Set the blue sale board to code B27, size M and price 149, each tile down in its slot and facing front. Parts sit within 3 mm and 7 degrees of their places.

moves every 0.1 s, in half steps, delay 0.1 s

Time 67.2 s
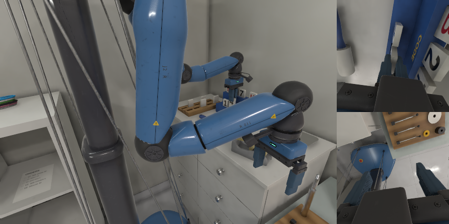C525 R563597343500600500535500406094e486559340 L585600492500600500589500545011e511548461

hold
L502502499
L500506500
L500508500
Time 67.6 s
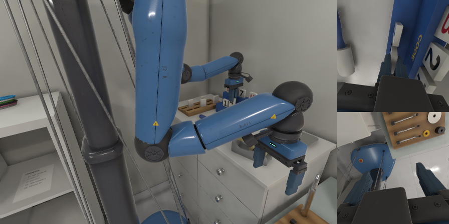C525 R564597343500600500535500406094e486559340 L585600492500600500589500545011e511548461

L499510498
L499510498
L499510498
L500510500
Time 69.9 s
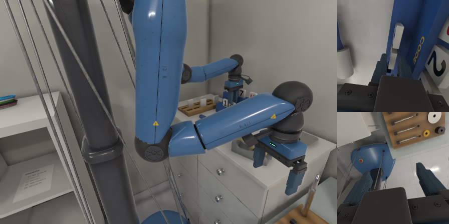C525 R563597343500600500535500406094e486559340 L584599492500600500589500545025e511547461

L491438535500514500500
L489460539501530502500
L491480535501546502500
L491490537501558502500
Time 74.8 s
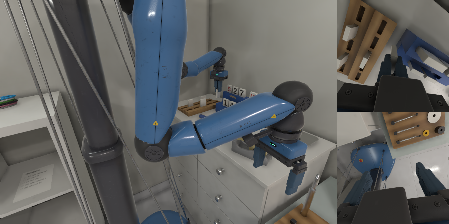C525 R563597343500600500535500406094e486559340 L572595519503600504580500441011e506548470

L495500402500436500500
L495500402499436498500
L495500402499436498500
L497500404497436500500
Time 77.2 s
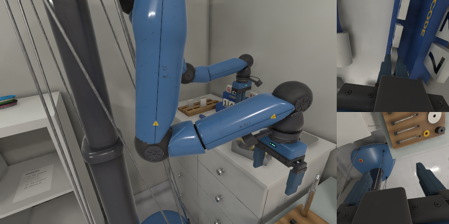C525 R563597343500600500535500406094e486559340 L590602481498600505589500546011e515547456

L500510500
L500510500
L498510501
L498510501
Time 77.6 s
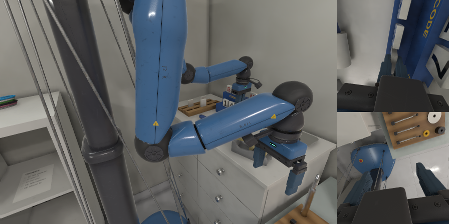C525 R563597343500600500535500406094e486559340 L590604481498600505589500546011e515547456

L500510500
L500510500
L500506500
hold
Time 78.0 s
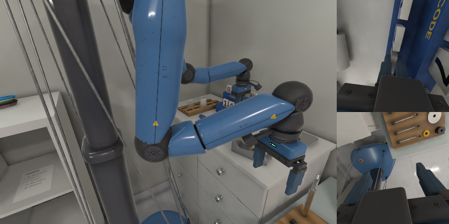C525 R563597343500600500535500406094e486559340 L590606481498600505589500546011e515547456

hold
L500500500500500500514
hold
hold
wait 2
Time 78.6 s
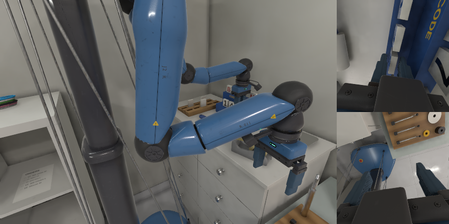C525 R563597343500600500535500406094e486559340 L590606481498600505589500546025e515547456

hold
L500492500
L500480500
L494460499
L484436499
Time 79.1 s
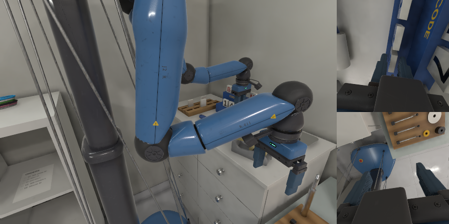C525 R563597343500600500535500406094e486559340 L590604481498600505589500546025e515547456

L463436498
L435456497
L412478497500500500540
L405492498500500500540
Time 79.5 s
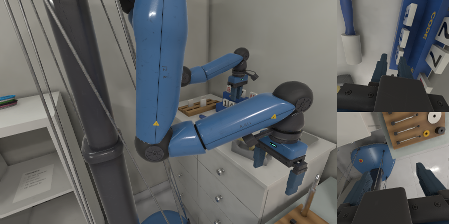C525 R564597343500600500535500406094e486559340 L580592480499600505589499546025e504553454

L404500496502500499540
L405502498504500495540
L406502497502500493540
L409500497502500496537
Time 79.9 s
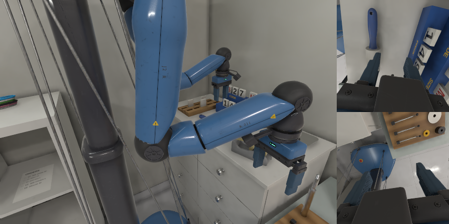C525 R563597343500600500535500406094e486559340 L561591480501600506589496546058e489558450

L425500497503500498500
L450502498
L473502498
L490500500
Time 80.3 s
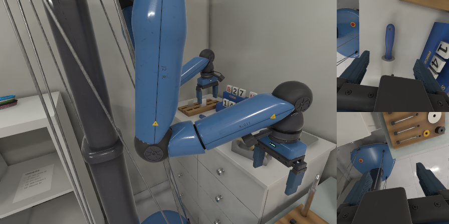C525 R563597342500600500535500406094e486559340 L544591479505600508589492546094e473561444

hold
hold
hold
hold
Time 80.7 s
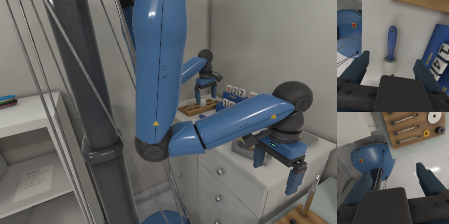C525 R564597343500600500535500406094e486559340 L544591479504600508589493546094e473561444

hold
hold
hold
hold
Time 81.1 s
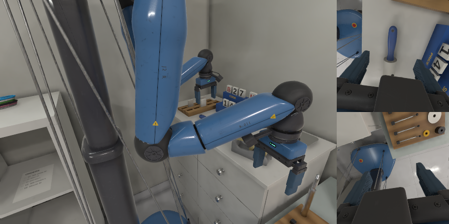C525 R563597343500600500535500406094e486559340 L544591479504600508589493546094e473561444

L500500500
hold
hold
hold
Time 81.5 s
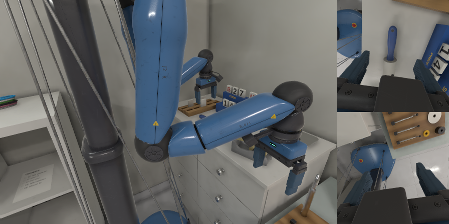C525 R563597343500600500535500406094e486559340 L544591479504600508589493546094e473561444

hold
hold
hold
hold
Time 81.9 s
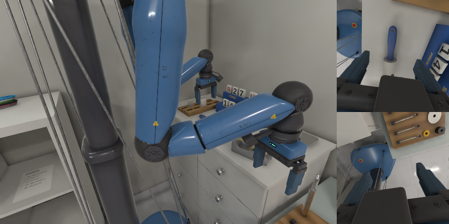C525 R563597343500600500535500406094e486559340 L544591479504600508589493546094e473561444

done
